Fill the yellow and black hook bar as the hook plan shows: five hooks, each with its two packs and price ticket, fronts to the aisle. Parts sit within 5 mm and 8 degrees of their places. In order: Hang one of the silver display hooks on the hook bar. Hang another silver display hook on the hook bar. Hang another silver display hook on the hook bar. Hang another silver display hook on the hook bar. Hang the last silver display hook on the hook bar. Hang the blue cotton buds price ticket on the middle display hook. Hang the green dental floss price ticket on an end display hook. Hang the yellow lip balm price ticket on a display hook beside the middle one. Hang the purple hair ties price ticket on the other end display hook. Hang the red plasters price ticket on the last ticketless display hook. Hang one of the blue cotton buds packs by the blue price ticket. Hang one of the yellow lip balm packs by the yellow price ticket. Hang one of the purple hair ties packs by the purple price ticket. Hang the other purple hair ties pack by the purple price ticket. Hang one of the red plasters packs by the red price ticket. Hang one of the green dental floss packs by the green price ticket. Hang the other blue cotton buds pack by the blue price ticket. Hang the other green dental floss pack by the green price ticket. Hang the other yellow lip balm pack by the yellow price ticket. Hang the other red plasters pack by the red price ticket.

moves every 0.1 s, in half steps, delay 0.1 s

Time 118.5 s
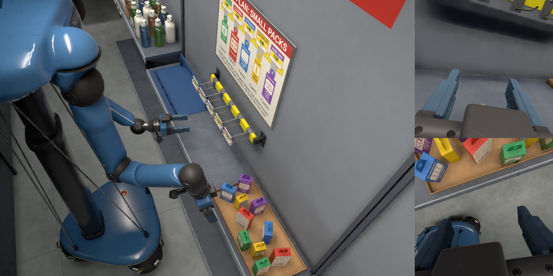C549 R517750390528596507525500403094e436731416 L493774513598501518518496402069e373730528

hold
hold
hold
L500500500
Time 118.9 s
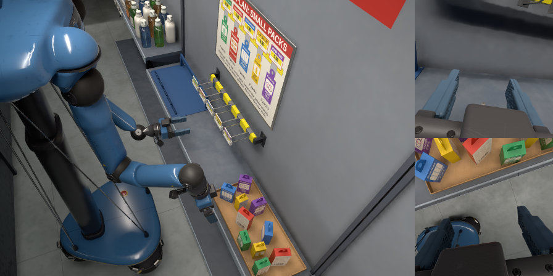C549 R517750390528596507525500403094e436731416 L493776514597499525525500403069e377731527

hold
R500494500e498494501 L502494499e500494500
R500486500e498486501 L500486500e500486500
R500486500e498486501 L500486500e500486500
hold
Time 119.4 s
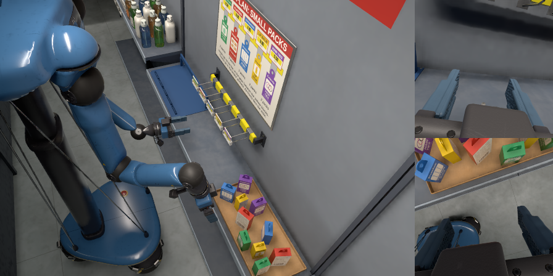C549 R517749390528596507525500403094e436730416 L493775514597500525525500403069e377730527

hold
hold
B499497500
B498491501
